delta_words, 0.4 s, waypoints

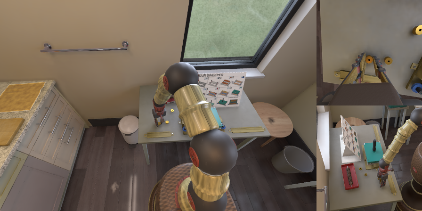R 9 927 526, 0 100 0, 95 0 31, 23. Base. Camera 950, 0 80 60, 100 0 0

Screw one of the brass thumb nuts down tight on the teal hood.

R right 40 up 40 near 10 ccw 14 close 10
